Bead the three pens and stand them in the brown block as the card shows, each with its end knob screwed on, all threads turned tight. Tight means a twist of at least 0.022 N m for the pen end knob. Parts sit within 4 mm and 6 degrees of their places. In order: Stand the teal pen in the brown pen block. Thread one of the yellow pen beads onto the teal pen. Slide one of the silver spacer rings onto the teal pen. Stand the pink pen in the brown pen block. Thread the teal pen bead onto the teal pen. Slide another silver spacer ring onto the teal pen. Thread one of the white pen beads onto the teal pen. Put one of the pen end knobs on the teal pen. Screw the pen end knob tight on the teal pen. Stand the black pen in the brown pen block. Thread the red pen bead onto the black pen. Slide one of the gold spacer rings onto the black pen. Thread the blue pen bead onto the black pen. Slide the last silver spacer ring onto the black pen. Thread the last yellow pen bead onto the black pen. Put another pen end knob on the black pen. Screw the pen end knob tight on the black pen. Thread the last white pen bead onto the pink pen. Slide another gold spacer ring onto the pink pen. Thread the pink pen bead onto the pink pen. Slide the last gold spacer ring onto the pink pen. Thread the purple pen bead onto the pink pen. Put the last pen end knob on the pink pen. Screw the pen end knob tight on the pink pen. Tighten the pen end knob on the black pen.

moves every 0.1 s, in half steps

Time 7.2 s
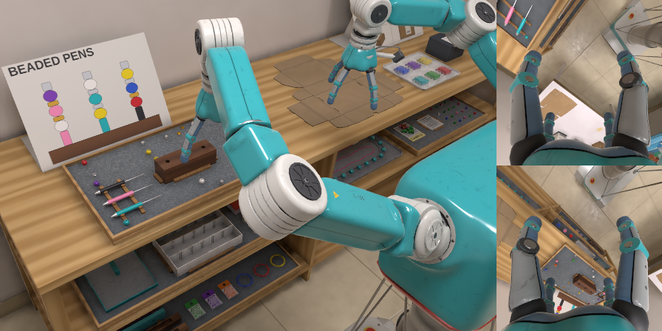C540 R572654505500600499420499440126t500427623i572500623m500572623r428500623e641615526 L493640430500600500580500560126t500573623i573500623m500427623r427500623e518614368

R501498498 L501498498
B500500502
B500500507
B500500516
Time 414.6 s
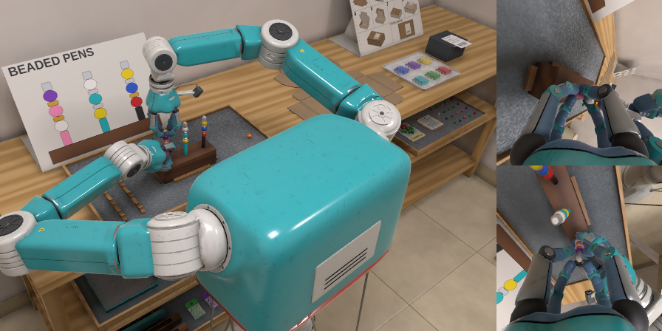C540 R456687502500600500458500409021t500483623i517500623m500517623r483500623e525634524 L454706502529554579446441560011t500509623i509500623m500485623r483500623e402678398

R501498498500394500500 Lt501493496i492499496m504511495r509496496
R503498500501392498500 Lt501493496i492499496m504511495r509496496
R500496500500394500500e497506500 Li493499497m504511495r509496496
R501496498498394499500 Li494499497m504511495r509496496
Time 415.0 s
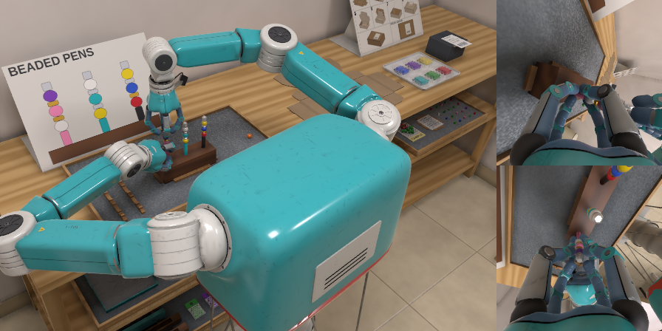C540 R456687502500600500537500407021t500483623i517500623m500517623r483500623e525637525 L454706502529554579446441560011t500509623i509500623m500485623r483500623e402678398

R501496498500394500500 Li493499497m504511495r509496496
R501498498500392500500 Li492499496m504511495r509496496
R501498498500392500500e499506502 Li492499496m504511495r509496496
R501498498500394500500 Li493499497m504511495r509496496
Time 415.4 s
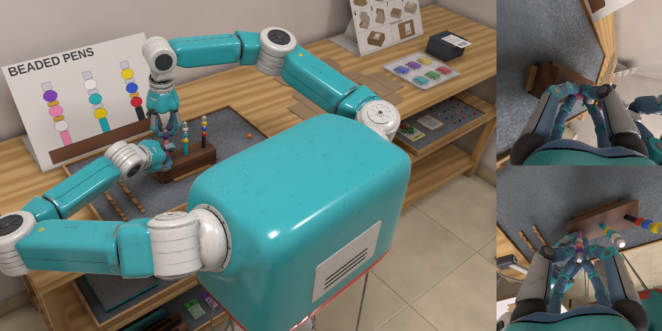C540 R456687502500600500593500462021t500483623i517500623m500517623r483500623e525639525 L454706502529554579446441560011t500509623i509500623m500485623r483500623e402678398

R501496498500414500500 Lt501493496i493499496m504511495r509496496
R501498498501456498500 Li493499496m504511495r509496496
Li493499497m504511495r509496496
R503496500500500500500 Li493499497m504511495r509496496
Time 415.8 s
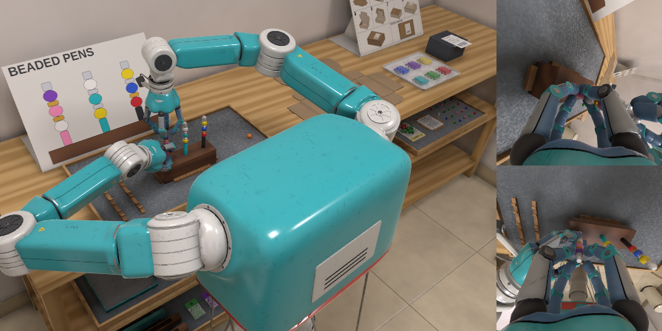C540 R456687502500600501600500501021t500483623i517500623m500517623r483500623e524640525 L454706502529554579446441560011t500509623i509500623m500485623r483500623e402678398

R503496500 Li492499496m504511495r509496496
Rt500505500i495500500m500495500r505500500 Li493499497m504511495r509496496
Li494499497m504511495r509496496
R501498498i495500500m500495500 Li494499497m504511495r509496496
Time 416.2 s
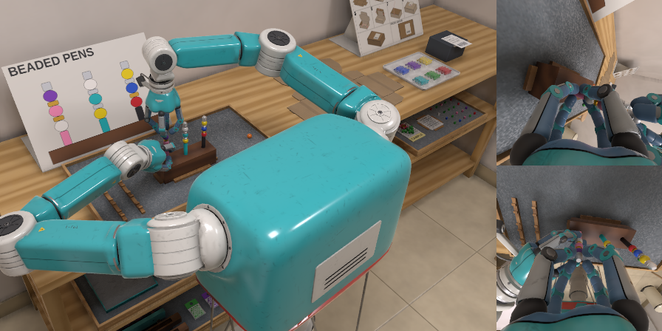C540 R456687502500600500600500501015t500486623i514500623m500515623r485500623e524640525 L454706502529554579446441560011t500509623i509500623m500485623r483500623e402678398

Rt500505500i494500500m500494500r505500500 Li493499496m504511495r509496496
Rt500505500i495500500m500494500r505500500 Li493499497m504511495r509496496
Rt500503500i494500500m500494500r503500500 Li493499496m504511495r509496496
Rt500502499i496500498m500495498r504500498 Lt501493497i493499496m504511495r509496496
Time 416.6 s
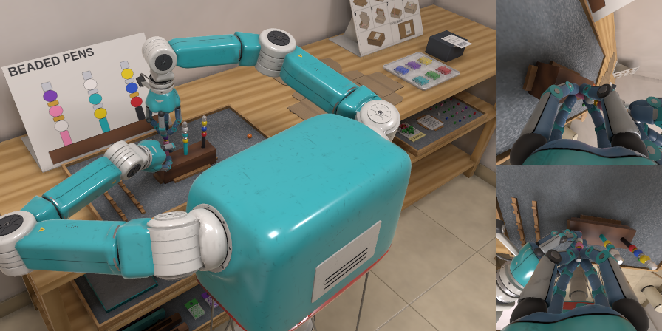C540 R456687502500600500600500501009t500489624i511500624m500511625r488500624e524640525 L454706502529554579446441560011t500509623i509500623m500485623r483500623e402678398

Rt500505496i491500494m500490494r509500495 Lt501493497i493499496m504511495r509496496
Rt500509494i487500491m500487491r513500492 Li492499496m504511495r509496496
Ri488500493 Lt501493496i492499496m504511495r509496496
R501496498500520500500t500508496m500488493 Lt501493496i492499496m504511495r509496496
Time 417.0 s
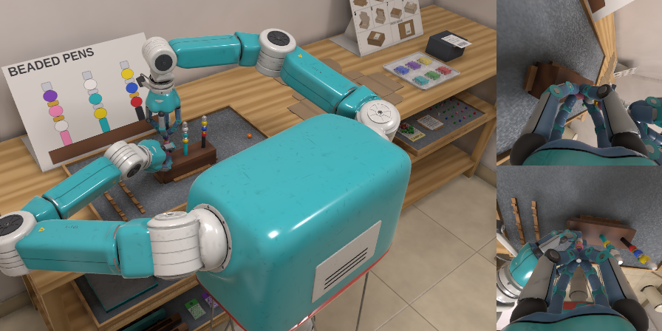C540 R456687502500600500600500501007t500490623i509500623m500510623r489500623e524640525 L454706502529554579446441560011t500509623i509500623m500485623r483500623e402678398

R501496498499562502500r511500494 Lt501493496i492499496m504511495r509496496
R501496498499594502500e503488500 Lt501493496i492499496m504511495r509496496
R503496500500604500500 Li492499496m504511495r509496496
R501496498500606500500 Lt501493496i493499496m504511495r509496496
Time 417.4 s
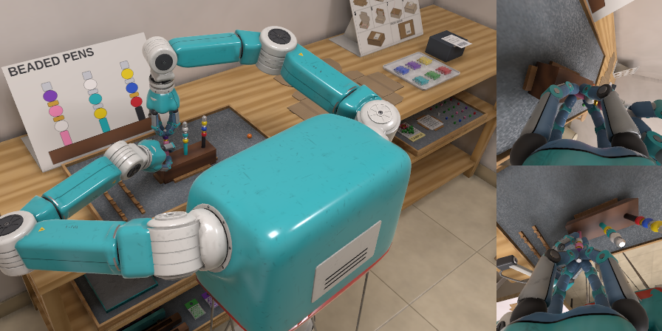C540 R456687502500600500583500444007t500490623i510500623m500510623r489500623e525638525 L454706502529553579446440560011t500509623i509500623m500485623r483500623e402678398

R500498500500606500500e504488498 Li492499496m504511495r509496496
R500496500500606500500 Lt501493496i492499496m504511495r509496496
R501496498502608501500 Lt501493496i492499496m504511495r509496496
R501498498500608500500 Lt501493496i493499496m504511495r508496496
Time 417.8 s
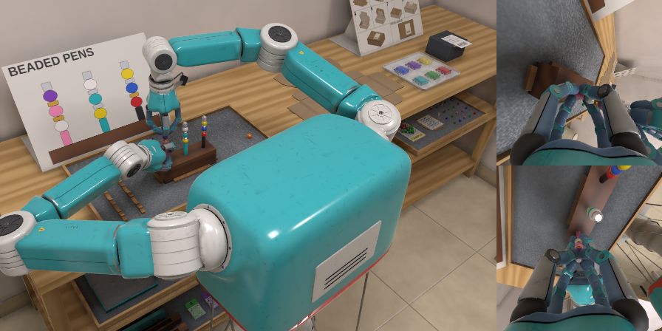C540 R456687502500600500516500401007t500490623i510500623m500510623r489500623e525636525 L454706502529553579446441560011t500509623i509500623m500485623r483500623e402678398

R503496500500606500500e502486497 Li492499496m504511495r508496496
R501496498500606500500 Lt501493496i492499496m504511495r508496496
R501496498500606500500e504484495 Lt501493496i493499496m504511495r509496496
R500496500500608500500 Li493499497m504511495r509496496
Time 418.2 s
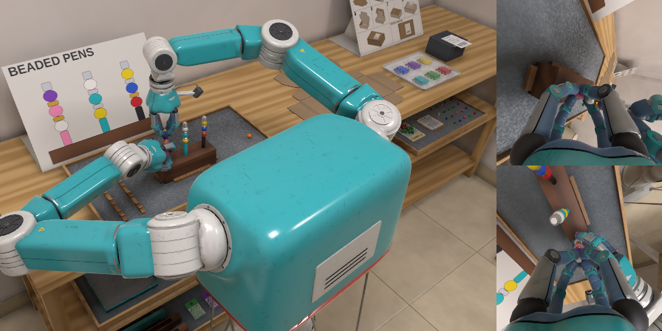C540 R456687502500600499440499420007t500490623i510500623m500510623r489500623e526633524 L454706502529553579446441560011t500509623i509500623m500485623r483500623e402678398

R502496501500608500500 Li494499497m504511495r509496496
R503496500500606500500e502482494 Li494499497m504511495r508496496
R501496498500606500500 Lt501493496i492499496m504511495r509496496
R501496498500606500500 Li493499497m504511495r509496496
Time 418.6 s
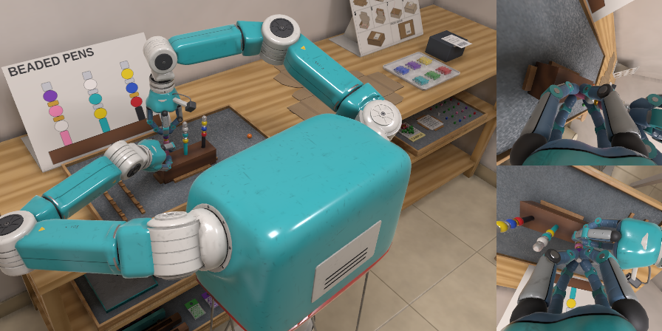C540 R456687502500600499401500488007t500490623i510500623m500510623r489500623e526630523 L454706502529553579446440560011t500510623i509500623m500485623r483500623e402678398

R501498498500606500500e502482491 Li494499497m504511495r509496496
R503496500500608500500 Li494499497m504511495r509496496
R501496498500608500500 Li494499497m504511495r509496496
R502496501500606500500e501480488 Li494499497m504511495r509496496
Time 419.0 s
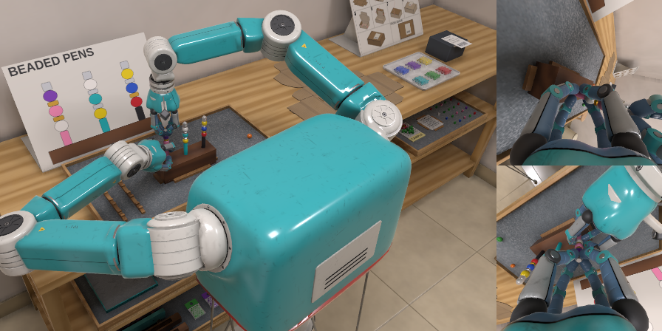C540 R456687502500600499423500564007t500490623i510500623m500510623r489500623e526627521 L454706502529553579446440560011t500509623i509500623m500485623r483500623e402678398

R501496498500606500500 Li494499497m504511495r509496496
R502496497500606500500 Li494499497m504511495r509496496
R501496498500606500500 Li494499497m504511495r509496496
R502496501501606498500e500480483 Lt501493497i493499497m504511495r509496496
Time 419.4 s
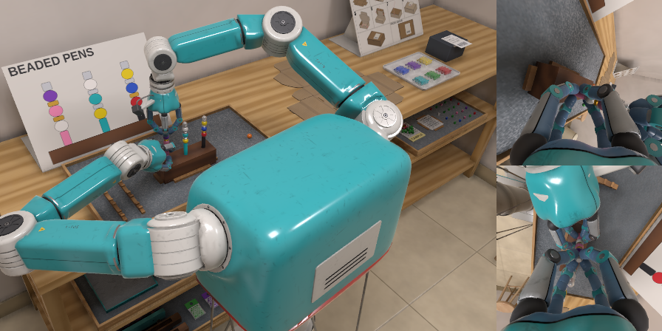C540 R456687502500600499493501600007t500490623i510500623m500510623r489500623e526623519 L454706502529554579446440560011t500509623i509500623m500485623r483500623e402678398

R501496498501606498500 Lt501493497i494499497m504511495r509496496
R501496498500608500500 Lt501493496i493499496m504511495r509496495
R503496500500608500500e502478481 Lt501493496i492499496m504510495r509496496
R503496500502586501500 Lt501493496i491499495m504510495r509496496
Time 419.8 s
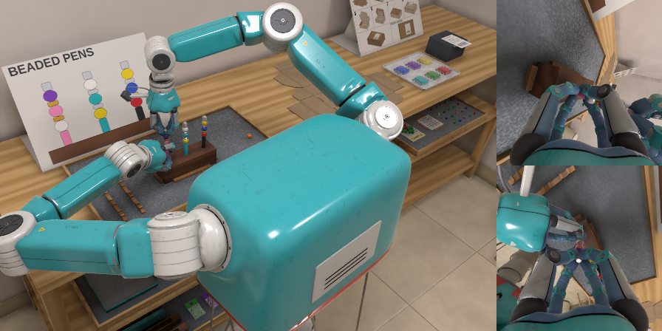C540 R456687502500600499567501574007t500490623i510500623m500510623r489500623e526618514 L454706502529554579447441560010t500510623i509500623m500486622r483500623e402678397

R501496496502544501500 Lt501493496i493499496m504509496r510496496
Lt501493496i492499495m503509495r510496495
Li494499496m503508496r510496495
Li493499496m503508496r510497495
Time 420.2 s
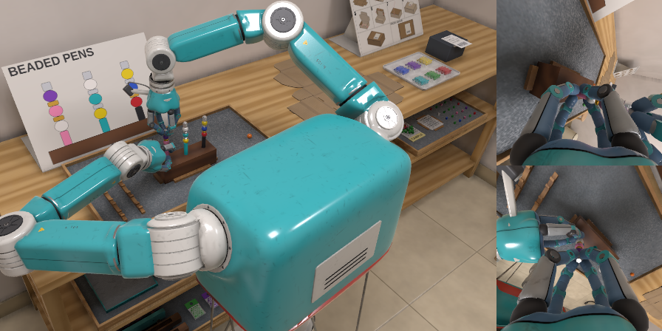C540 R456687502500600500580500560007t500490623i510500623m500510623r489500623e526617513 L454706502529554579447440560009t500510623i508500622m500487622r482500623e402678397

R501498498500498500500t500504498i493499497m500493497r506499497 Lm503508497r510497496
R503498500500492500500t500501500i499500500m500499500r501500500 Lm504508497r510497496
R503498500500472500500t500499500i501500500m500501500r499500500 Lm504507497r510497496
R501498498498440499500t500497500i503500500m500503500r497500500 Lm504507497r511497495
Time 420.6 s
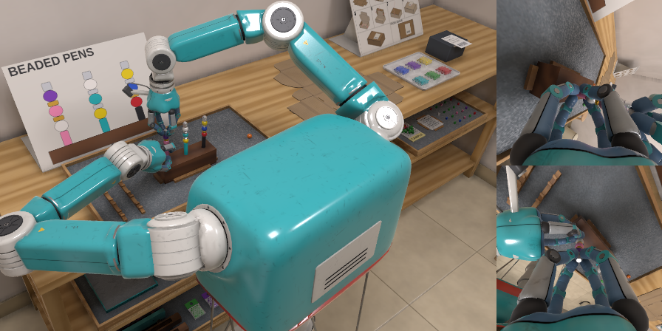C540 R456687502500600500574501567009t500489623i511500624m500512624r488500623e526617514 L454706502529554579447440560009t500510623i508500622m500487622r482500623e402678397

R501498498498414499500t500496499i504500499m500503499r496500499e498516513 Lm504507497r511497495
R501498498500400500500t500495499i506500499m500505499r495500499 Lt500492496m504507497r511497495
R503498500500394500500t500496500i506500499r497500500 Lm504507497r511497495
R503498500500394500500i503500500m500503500e501520516 Lm504507497r511497495
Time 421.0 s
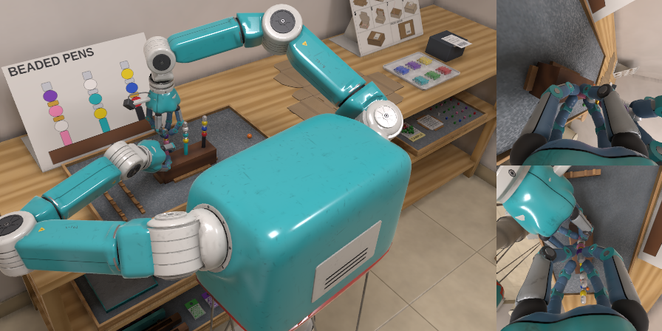C540 R456687502500600499511501599019t500484623i516500623m500516623r484500622e526622518 L454706502529554579446440560009t500509623i508500622m500487622r482500623e402678397

R500498500500394500500 Lm504507497r511497495
R501498498500394500500e499518512 Lm504507498r511497495
R501498498499394502500 Lm504507498r512497495
R501498498500394500500 Lm504507498r512497495
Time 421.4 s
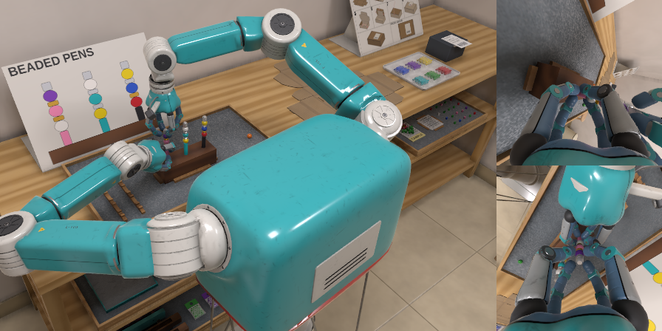C540 R456687502500600500436500577021t500483623i517500623m500517623r483500623e526626520 L454706502529554579446440560009t500510623i508500622m500488622r482500623e402678398

R501498498500392500500e498516509 Lm504506497r512497495
R501498498498392499500 Lt500492495i494500497m504506497r512497494
R503496500498394499500 Lm504506497r512497494
R501498498500394500500e498514506 Lm504506497r512497494
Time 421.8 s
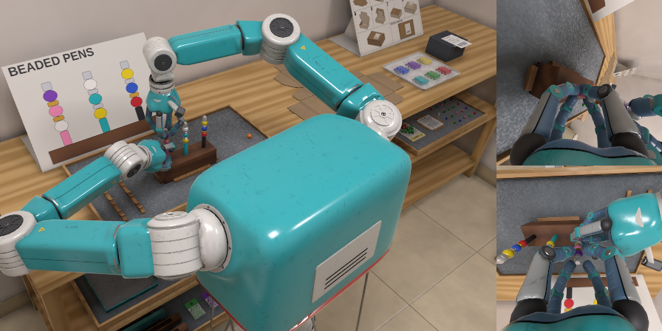C540 R456687502500600499400500507021t500483623i517500623m500517623r483500623e526630523 L454706502529554579446440560009t500509623i508500622m500487622r482500623e402678398

R501498498500394500500 Lm504506497r512497494
R501498498500392500500 Lm504506497r512497494
R500498500500392500500e501514506 Lm504506497r512498494
R501496498500394500500 Lm504506498r512498494
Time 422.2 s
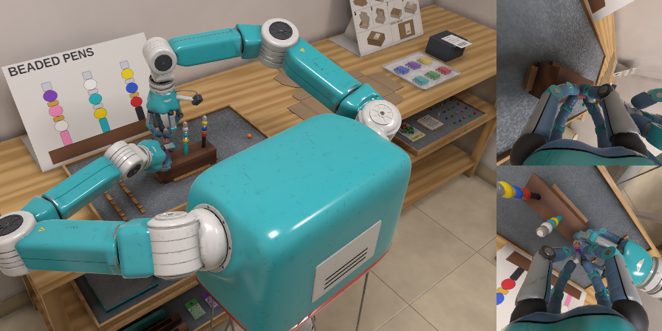C540 R456687502500600500427500432021t500483623i517500623m500517623r483500623e525633524 L454706502529554579446440560009t500509623i508500622m500488622r482500623e402678397

R501496498500394500500 Li495501498m504505498r512498494
R501498498498394499500e498514503 Lm504505498r513498494
R503498500498394499500 Lm504505498r513498494
R501496498500392500500 Li494501497m504505498r513498494
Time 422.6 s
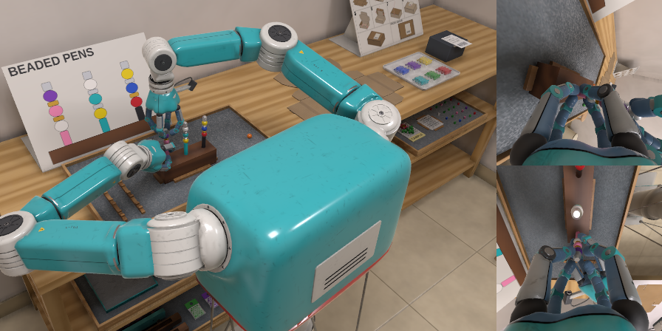C540 R456687502501600499498499400021t500483623i517500623m500517623r483500623e525636525 L454706502529554579446440560009t500509623i508500622m500488622r482500623e402678397

R501498498500392500500e500510503 Li494501497m504505498r513498494
R501498498500394500500 Li495501498m504505498r513498494
R501496498499394502500 Lt500491495i494501497m504505498r513498493
R501498498499392502500e502506504 Li494501497m504505498r513498493
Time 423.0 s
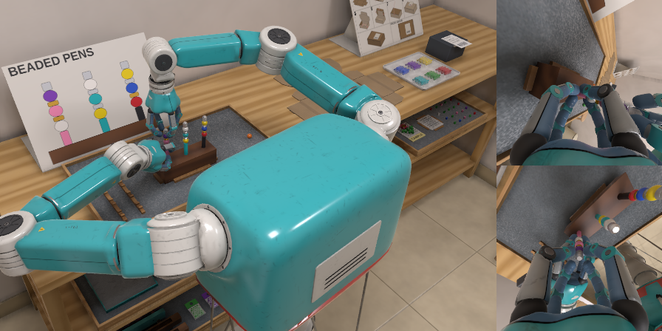C540 R456687502500600500571500429021t500483623i517500623m500517623r483500623e525639525 L454706502529554579446440560009t500509623i508500622m500488622r482500623e402678398

R503498500500392500500 Li494501497m504505498r513498493
R503496500500394500500 Li495501497m504505498r513498493
R501498498500414500500 Li495501497m504504498r513499493
R501498498500456500500 Li495501497m504504498r513499493
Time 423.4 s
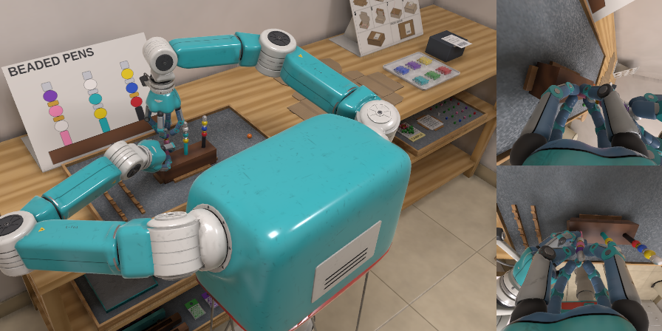C540 R456687502500600500600500497021t500483623i517500623m500517623r483500623e525641526 L454706502529554579446440560009t500509623i508500622m500488622r482500623e402678398

Li494501497m504504498r513499493
Li495501497m503504498r513499493
R501496498500500500500 Li495501497m503504498r513499493
Li495501498m503504499r513499494
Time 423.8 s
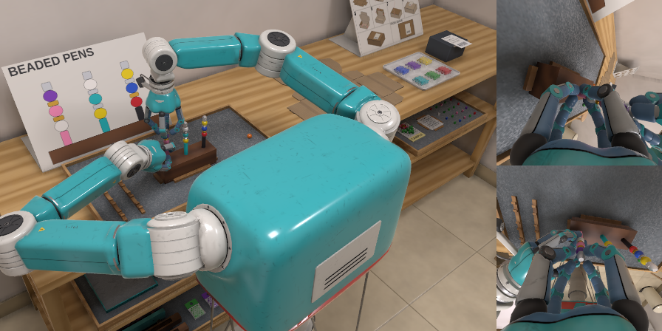C540 R456687502500600500600500502021t500483623i517500623m500517623r483500623e524641526 L454706502529554579446440560009t500509623i508500622m500487622r482500623e402678398

Li495501498m503504499r513499494
R502498501t500505500i495500500m500495500r504500500 Li495501498m503504499r513499494
R502498504 Li495501497m503504498r513499493
Rt500505500i495500500m500495500r505500500 Li495501497m503504498
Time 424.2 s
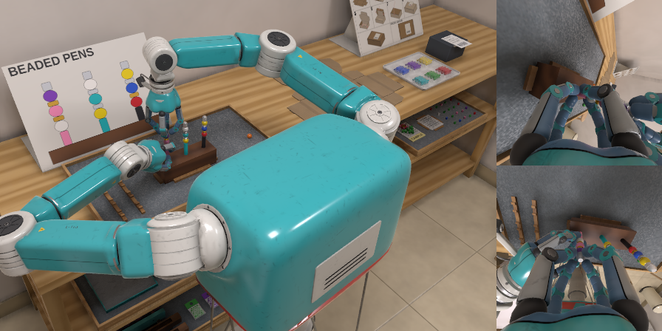C540 R456687502500600500600500502015t500486623i515500623m500515623r485500623e525641526 L454706502529554579446440560009t500509623i508500622m500487622r482500623e402678398

Rt500505500i495500500m500494500r505500500 Li495501497m503504498
Rt500505500i495500500m500495500r505500500 Li495501498m503504499
Rt500501500i499500500m500494500r505500500 Li495501498m503504499
R501498498500520500500t500501500i498500499m500497499r502500500 Li495501498m503504499
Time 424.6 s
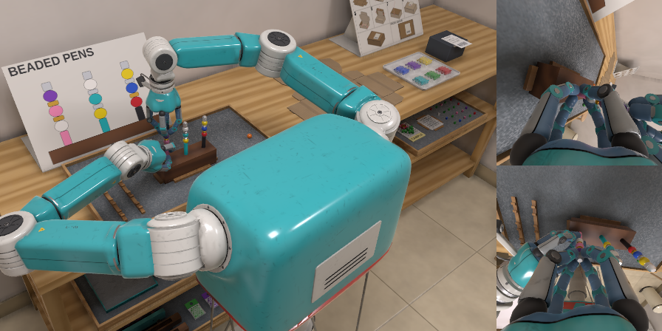C540 R456687502500600500600500500009t500489624i513500624m500511625r490500624e525641526 L454706502529554579447440560009t500509623i508500622m500487622r482500623e402678398

R501498498502562501500t500505497i492500496m500492496r506500497e501490498 Li495501498m503504499
R503498500502594501500t500509495i487500493m500488493r510500494 Li495501498m503504499
R503496500502606501500t500508496i489500494m500490494r508500495 Li495501497m503504498
R501498498500608500500m500491495r507500496e501486496 Li495502497m503504498
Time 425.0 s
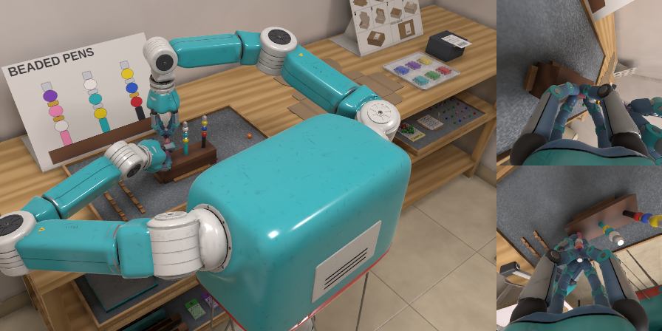C540 R456687502500600500577500436007t500490623i512500624m500510624r491500623e525639526 L454706502529554579447440560008t500509623i508500622m500488622r482500623e402678398

R501496498500608500500t500506497 Li495502497m503504499
R501496498502606501500i490500495 Li495502497m502503499r513500494
R501496498502606501500 Li495502497m502503499
R503498500500594500500e504488498 Li495502497m502502499
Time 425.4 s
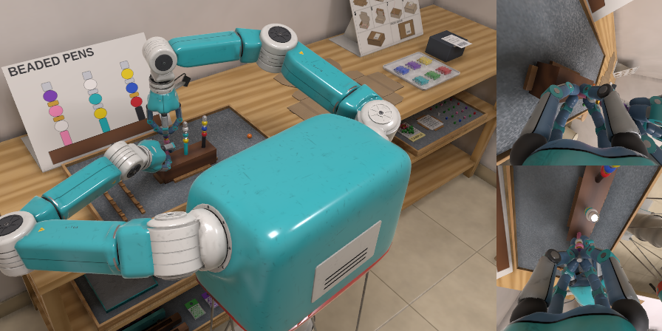C540 R456687502500600500509500400007t500489624i512500623m500510623r491500623e525637525 L454706502529553579447440560008t500509623i508500622m500488621r483500622e402678397

R503498500499566502500 Li495502497m502502499
R501496498500544500500t500508496m501493496r507499496 Li494502497m502502499r513501494
R503498500500490500500 L501496498500500500500i494502498m502502500r513501495
R501498498500474500500 Li494502498m502502500r513501495
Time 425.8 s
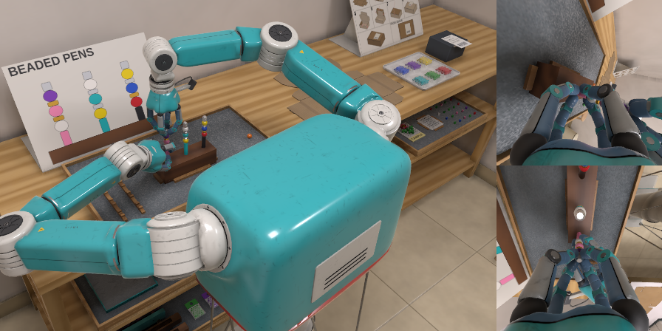C540 R456687502500600500495500400007t500489624i511500623m500510623r490500623e525636525 L454706502529554579447440560008t500509623i508500622m500489621r483500623e402678397

Li495502497m502502500r513501494
Ri491499496m501492496r507499496 Li495502497m502502500r513501494
Ri491499496m501492496r507499497 Li495502497m502502499r513501494
Ri491499496m501492496r507499497 Lt500494497i496502498m501501500r509501496
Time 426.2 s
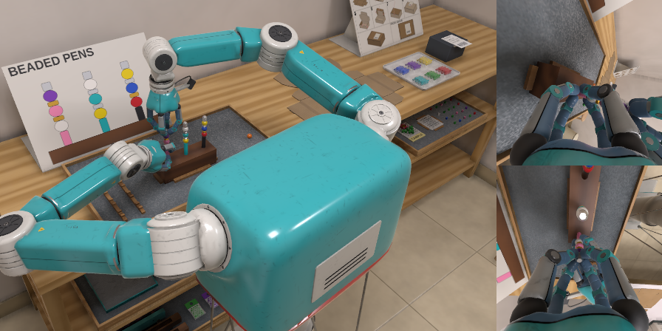C540 R456687502500600500495500400007t500489624i511500623m500510623r490500623e525636525 L454706502529554579447440560008t500509623i508500622m500489622r483500623e402678397

Ri491499495m501492496r507499496 Lt500498499i499500500r503500499
Ri491499495m501492496r507499496 Lt500501500i501500500m500499500r499500500
Ri491498495m501492496r507498496 Lt500502500i503500500m500497500r498500500
Ri491498496m501492497r507498497 Lt500503500i504500500m500496500r497500500
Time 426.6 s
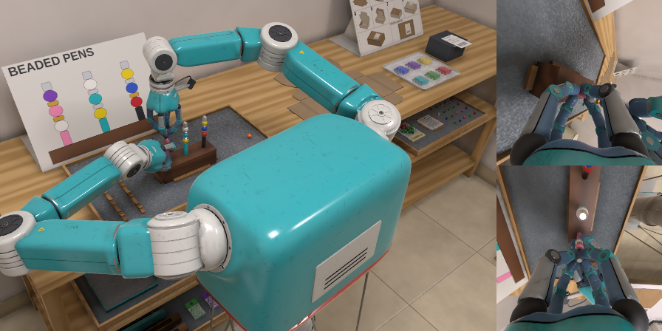C540 R456687502500600500495500400007t500489624i511500623m500510623r490500623e525636525 L454706502529554579447440560010t500511623i508500622m500488622r481500623e402678397

Ri491498496m501493497r507498497 Lt500505499i506500500m500494500r496500499
Ri491498496m501493497r507498497 Lt500511500i511500501m500492501r491500500
Ri491498496m501492496r507498497 Lt500509500i510500501
Ri491498496m501492496r507498497 Lt500506500i508500501r495500500
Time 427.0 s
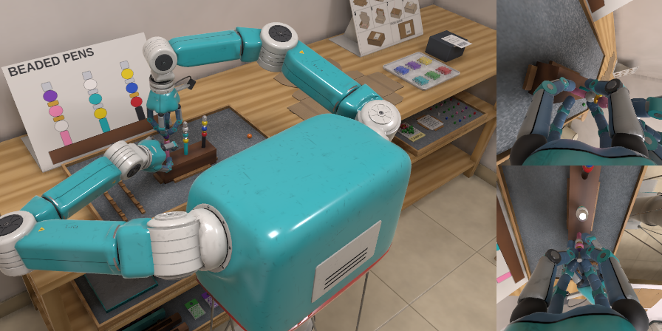C540 R456687502500600500495500400008t500489624i511500624m500510624r490500623e525636525 L454706502529553579447440560028t500521623i518500623m500480622r473500623e402678397

Ri491498495m501492496r507498496 Lt500501500r501500500
Ri490498495m501493496r507498496 Lr504500500
Ri490498495m501493496r507498496 L499494492i501500500r505500500
R501498498t500508496i491498496m501493497r507498497 L496488485r504500500
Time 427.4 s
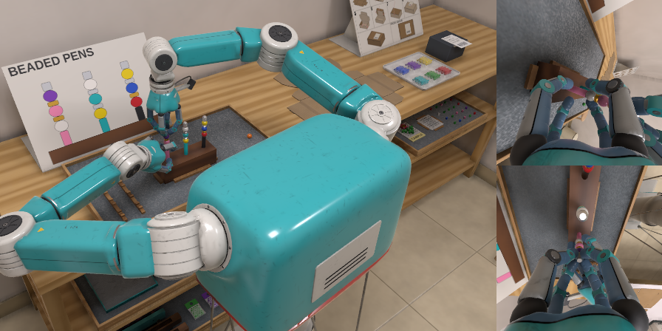C540 R456687503500600500495500400008t500489624i511500623m500510623r490500623e525636525 L453706501529553579447440560029t500522623i521500623m500479623r476500623e401678397

R501500496i491498496m501493497r507498497 L492480474
Ri491498496m501493497r506498497 L491478468
Rt500509495i491498495m501493496r507498496 L496486479
Ri490498495m501493496r507498496
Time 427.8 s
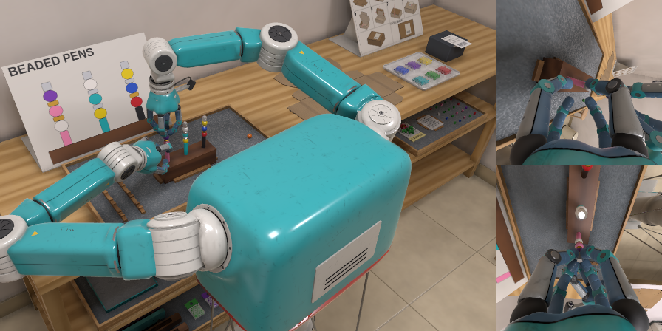C540 R456687502500600500495500400008t500489624i511500624m500510624r490500623e525636525 L452703497529553579447440560029t500521623i521500623m500479623r478500623e400675392

Ri490498495m501493496r506498496
Rt500508496i491498496m501493497r506498497 L501496498
Ri491498496m501493497r506498497 L501496498
Ri490498496m501492497r507498497
Ri490498495m501492496r507498497
R501500498i490498495m501492496r507498497
Rt500509495i490498494m501492495r508498496
Ri490498495m501492496r508498496
Ri489498494m501491495r509498495
Ri488498494m501490495r510498495
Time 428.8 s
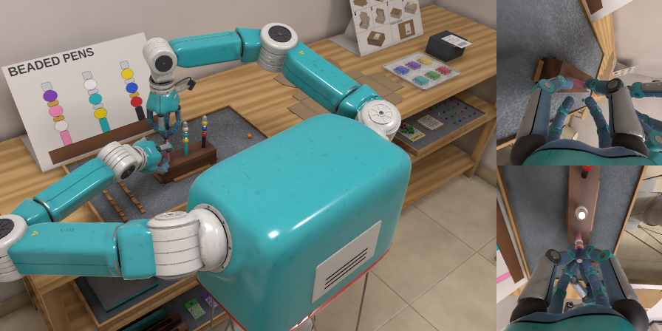C540 R456688502500600500495500400007t500490623i511500623m500510623r490500623e525636525 L452703497529553579447440560029t500521623i521500623m500479623r478500623e400675392

Rt500505498i494499498m500495498r505499498 L497488488
Rt500499500i501500500m500501500r499500500 L490474470
Rt500498500i502500500m500502500r498500500 L484464455493500502500
Rt500497500i503500500m500503500r497500500 L481462453485500506500
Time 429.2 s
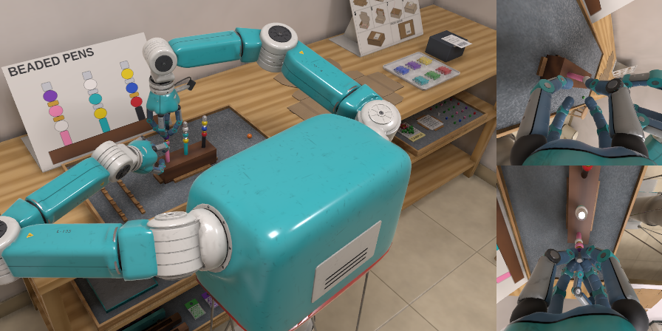C540 R456688502500600500495500400010t500488624i512500624m500511624r489500623e525636525 L450698491529555578447441561029t500521623i521500623m500479623r478500623e399669386

R500498500t500496500i503500500m500504500r496500500 L482464461476500509500
R501496498t500492500i508500500m500509500r491500501 L484468468469500511500e499432504
R501490498t500492500i508500500m500509500r491500501 L485470474465502513500e501434516
R501484498 L486470475465502513500e500448523
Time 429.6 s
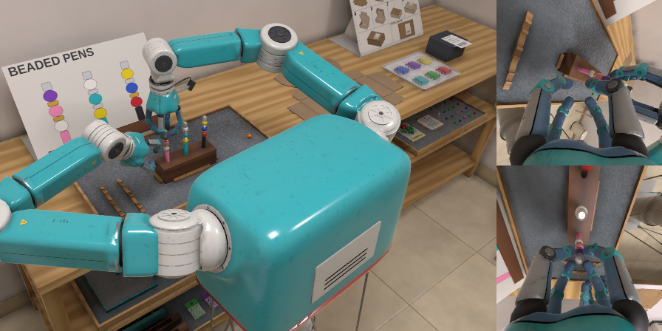C540 R456688502500600500495500400020t500483624i517500624m500516623r484500623e525636525 L446693484524570567451450571029t500521623i521500623m500479623r478500623e399655385

R510470503r496500500 L488470476465500513500e505454526
R526456509 L488470476465500513500e506460532
R549448522 L488468479465500513500
R574460531e564472548 L490468477465500513500
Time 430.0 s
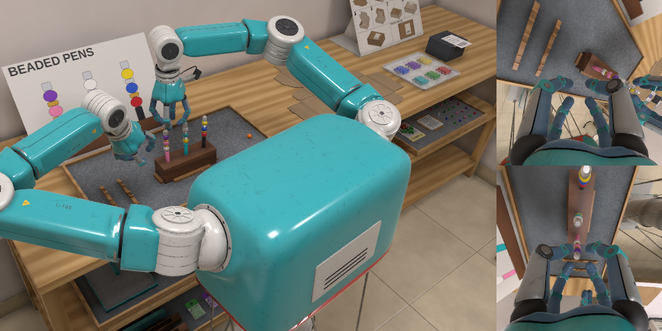C540 R461679505500600500495500400030t500478624i522500624m500522623r479500623e530632528 L442686478516589543455468583029t500521623i521500623m500479623r478500623e400646392

R588470539e581474556 L487468478465500513500
R593476543 L488470479465500513500
R593482543 L487472478465500513500
R594486541 L487472478466500512500
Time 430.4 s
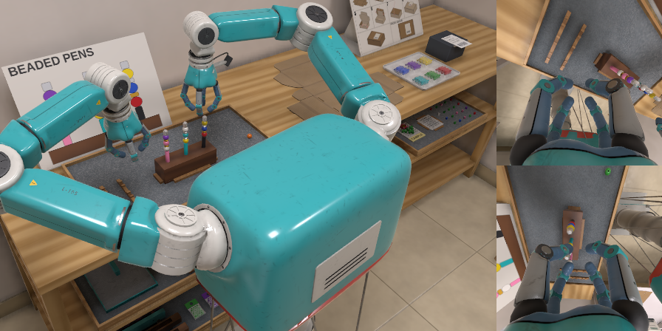C540 R481674514499600500495500400030t500478624i522500624m500522623r479500623e549628540 L439680472506598517458487590029t500521623i521500623m500479623r478500623e402638400

R594490541 L490478480473500510500
R594496541e594500531 L494486485480500507500
R593502540e598500524 L496492492488500506500
R593508540498500499500e596510520 L498498496493500502500
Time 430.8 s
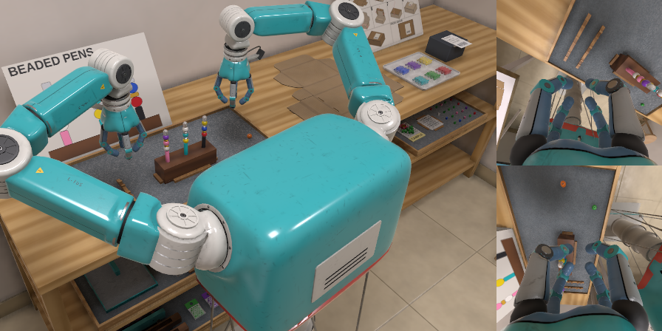C540 R502674523499600501495501400030t500478624i522500624m500522623r479500623e570628547 L437677469500600502458499591029t500521623i521500623m500479623r478500623e404635404

R577512533e583510513
R556512525e561508506 L501500498
R535508514
R521504508
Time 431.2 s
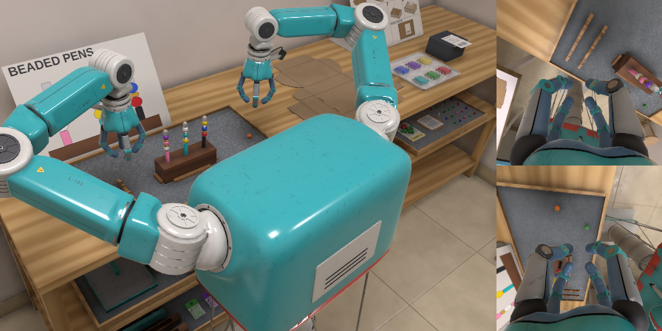C540 R515677529500600500495500400030t500478624i522500624m500522623r479500623e585630549 L437677468500600500458500591029t500521623i521500623m500479623r478500623e405635405

R510502503
hold
hold
R498496499t500502500i498500500m500499500r501500500
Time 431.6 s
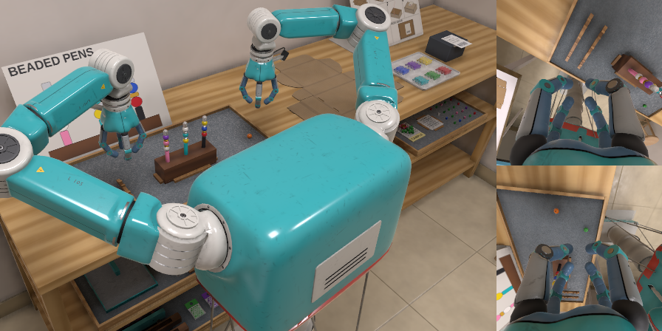C540 R516677530500600500495500400030t500478624i522500624m500522623r479500623e586630549 L437677468500600500458500591029t500521623i521500623m500479623r478500623e405635405

R482492494t500504498i495500498m500496498r504500498
R462490487500498500500t500507497i490500496m500490496r510500496
R437490480t500502499i497500499m500497499r503500499
R418492476500496500500t500504499i494500498m500495498r505500498
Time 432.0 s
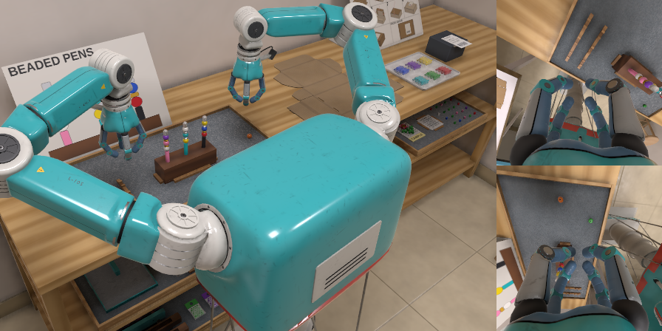C540 R505676527500600500496500400019t500483622i515500621m500516621r484500621e577630549 L437677468500600500458500591029t500521623i521500623m500479623r478500623e405635405

R410498473t500505498i492500497m500493497r507500497
R410504473502496501500t500497502i503500502m500504502r496500502e407498477
R416510475502496501500t500496502m500504503r495500503e416500475
R427514477
